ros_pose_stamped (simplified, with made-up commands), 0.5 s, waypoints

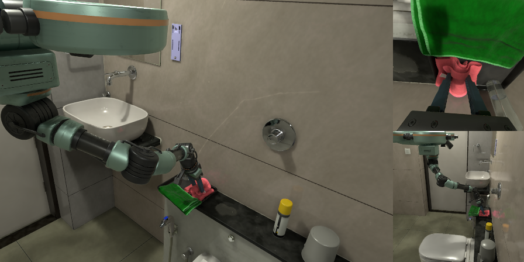R 580 -183 598, 42 -4 -91, 8 100 0, 33. Camera -201 -700 1293, 74 52 -42, 60 -80 7
pose: {position: {x: 0.5803, y: -0.1830, z: 0.5979}, orientation: {x: 0.036, y: 0.975, z: -0.010, w: 0.218}}
gripper: {position: 0.0325}

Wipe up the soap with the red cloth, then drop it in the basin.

pose: {position: {x: 0.5801, y: -0.1819, z: 0.5951}, orientation: {x: 0.039, y: 0.976, z: -0.007, w: 0.215}}
gripper: {position: 0.0171}
